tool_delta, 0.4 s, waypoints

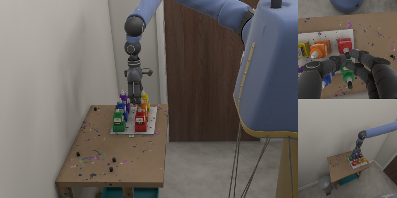R -104 780 1487, 1 99 -10, -23 -10 -97, 0, tips 0 -13 176, 15 14 179, -15 5 176. Base. Camera 946, -3 46 89, 100 6 0

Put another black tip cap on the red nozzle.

R500498503500501501500t500507497i500489496m500500500 B500500500
